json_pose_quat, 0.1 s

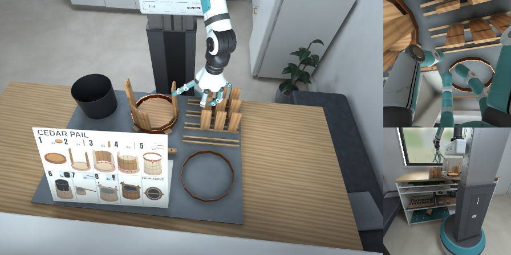R 588 193 1044, 0 -12 -99, 94 33 -4, 28, tips 0 -22 146, 113 -37 129, 13 18 147, -13 18 146, -113 -36 130. Base. Camera 1164 150 1704, -56 -1 -83, -3 100 2
{"arm": {"position": [0.588, 0.193, 1.044], "rotation": [0.034, 0.578, 0.814, -0.048], "gripper": 0.028, "thumb": [0.000, -0.022, 0.146], "index": [0.113, -0.037, 0.129], "middle": [0.013, 0.018, 0.147], "ring": [-0.013, 0.018, 0.146], "little": [-0.113, -0.036, 0.130]}, "base": [0.000, 0.000, 0.000]}

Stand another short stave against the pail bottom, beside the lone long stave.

{"arm": {"position": [0.588, 0.202, 1.015], "rotation": [0.042, 0.683, 0.728, -0.047], "thumb": [0.000, -0.023, 0.146], "index": [0.112, -0.036, 0.129], "ring": [-0.013, 0.019, 0.147], "little": [-0.112, -0.036, 0.130]}}
